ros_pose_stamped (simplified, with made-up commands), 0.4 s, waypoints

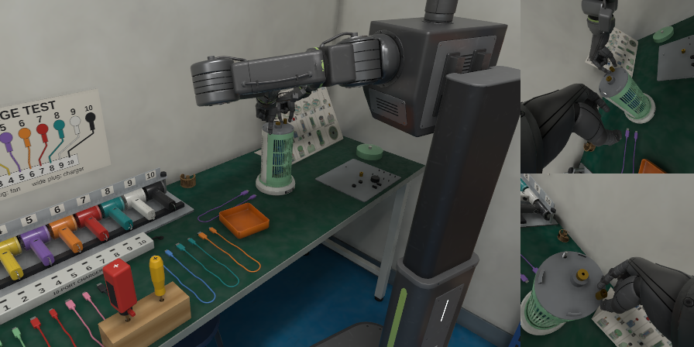R 561 62 1056, 0 2 -100, 89 45 1, 6, tips 3 25 105, 23 49 106, 6 37 64, -8 35 56, -18 34 50. L 431 204 1096, 0 -2 -100, -86 50 -1, 23, tips 13 -15 104, 13 -64 105, 6 -37 62, -8 -33 55, -18 -33 50. Base. Camera -588 836 1582, 76 -45 -48, -50 -87 2
right_pose: {position: {x: 0.5611, y: 0.0620, z: 1.0562}, orientation: {x: -0.523, y: -0.853, z: -0.008, w: 0.003}}
right_gripper: {position: 0.0057}
right_thumb: {thumb_x: 0.0029, thumb_y: 0.0248, thumb_z: 0.1047}
right_index: {index_x: 0.0229, index_y: 0.0489, index_z: 0.1063}
right_middle: {middle_x: 0.0055, middle_y: 0.0375, middle_z: 0.0636}
right_ring: {ring_x: -0.0081, ring_y: 0.0346, ring_z: 0.0561}
right_little: {little_x: -0.0177, little_y: 0.0337, little_z: 0.0504}
left_pose: {position: {x: 0.4306, y: 0.2039, z: 1.0956}, orientation: {x: 0.499, y: -0.867, z: 0.007, w: 0.004}}
left_gripper: {position: 0.0231}
left_thumb: {thumb_x: 0.0125, thumb_y: -0.0145, thumb_z: 0.1044}
left_index: {index_x: 0.0126, index_y: -0.0640, index_z: 0.1052}
left_middle: {middle_x: 0.0056, middle_y: -0.0366, middle_z: 0.0621}
left_ring: {ring_x: -0.0084, ring_y: -0.0335, ring_z: 0.0553}
left_little: {little_x: -0.0179, little_y: -0.0326, little_z: 0.0498}
base: {forward: 0.0000, left: 0.0000, turn_left: 0.000}

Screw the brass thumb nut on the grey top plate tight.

right_pose: {position: {x: 0.5610, y: 0.0626, z: 1.0569}, orientation: {x: -0.523, y: -0.852, z: -0.001, w: 0.000}}
right_gripper: {position: 0.0000}
right_thumb: {thumb_x: 0.0094, thumb_y: 0.0336, thumb_z: 0.1048}
right_index: {index_x: 0.0192, index_y: 0.0396, index_z: 0.1042}
right_ring: {ring_x: -0.0081, ring_y: 0.0346, ring_z: 0.0562}
right_little: {little_x: -0.0174, little_y: 0.0337, little_z: 0.0496}
left_pose: {position: {x: 0.4305, y: 0.2042, z: 1.0956}, orientation: {x: 0.503, y: -0.864, z: 0.009, w: 0.002}}
left_gripper: {position: 0.0234}
left_thumb: {thumb_x: 0.0124, thumb_y: -0.0147, thumb_z: 0.1044}
left_index: {index_x: 0.0126, index_y: -0.0644, index_z: 0.1050}
left_middle: {middle_x: 0.0056, middle_y: -0.0369, middle_z: 0.0618}
left_ring: {ring_x: -0.0084, ring_y: -0.0334, ring_z: 0.0553}
left_little: {little_x: -0.0174, little_y: -0.0324, little_z: 0.0493}
base: {forward: -0.0001, left: -0.0001, turn_left: 0.001}
